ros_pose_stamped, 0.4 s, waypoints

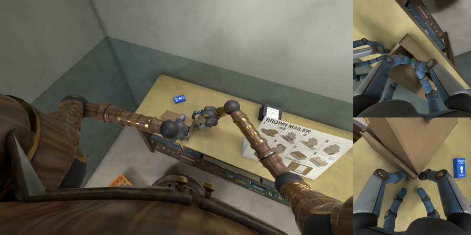R 579 -30 45, 4 53 -85, 98 -18 -7, 51, tips 0 -36 179, 35 0 179, 0 35 178, -35 0 179. L 453 79 110, 41 -7 -91, -89 16 -42, 64, tips 0 12 179, 26 2 180, 0 -71 178, -26 2 180. Base. Camera 99 15 916, 48 11 -87, 22 -98 0
right_pose: {position: {x: 0.5792, y: -0.0301, z: 0.0449}, orientation: {x: -0.746, y: -0.606, z: -0.189, w: 0.202}}
right_gripper: {position: 0.0512}
right_thumb: {thumb_x: 0.0000, thumb_y: -0.0359, thumb_z: 0.1792}
right_index: {index_x: 0.0354, index_y: 0.0001, index_z: 0.1785}
right_middle: {middle_x: 0.0005, middle_y: 0.0349, middle_z: 0.1782}
right_ring: {ring_x: -0.0354, ring_y: -0.0001, ring_z: 0.1786}
left_pose: {position: {x: 0.4532, y: 0.0794, z: 0.1102}, orientation: {x: -0.625, y: 0.750, z: -0.164, w: 0.140}}
left_gripper: {position: 0.0639}
left_thumb: {thumb_x: 0.0000, thumb_y: 0.0122, thumb_z: 0.1786}
left_index: {index_x: 0.0262, index_y: 0.0022, index_z: 0.1801}
left_middle: {middle_x: 0.0002, middle_y: -0.0713, middle_z: 0.1784}
left_ring: {ring_x: -0.0260, ring_y: 0.0020, ring_z: 0.1797}
base: {forward: 0.0000, left: 0.0000, turn_left: 0.000}

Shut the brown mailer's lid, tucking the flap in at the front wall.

right_pose: {position: {x: 0.5792, y: -0.0299, z: 0.0448}, orientation: {x: -0.744, y: -0.608, z: -0.189, w: 0.202}}
right_gripper: {position: 0.0513}
right_thumb: {thumb_x: 0.0000, thumb_y: -0.0357, thumb_z: 0.1789}
right_index: {index_x: 0.0346, index_y: 0.0000, index_z: 0.1780}
right_middle: {middle_x: 0.0005, middle_y: 0.0345, middle_z: 0.1779}
right_ring: {ring_x: -0.0358, ring_y: -0.0001, ring_z: 0.1788}
left_pose: {position: {x: 0.4527, y: 0.0795, z: 0.0988}, orientation: {x: -0.634, y: 0.759, z: -0.114, w: 0.095}}
left_gripper: {position: 0.0595}
left_thumb: {thumb_x: 0.0000, thumb_y: 0.0115, thumb_z: 0.1788}
left_index: {index_x: 0.0226, index_y: -0.0051, index_z: 0.1772}
left_middle: {middle_x: -0.0004, middle_y: -0.0660, middle_z: 0.1798}
left_ring: {ring_x: -0.0217, ring_y: -0.0047, ring_z: 0.1765}
base: {forward: 0.0000, left: 0.0000, turn_left: -0.001}
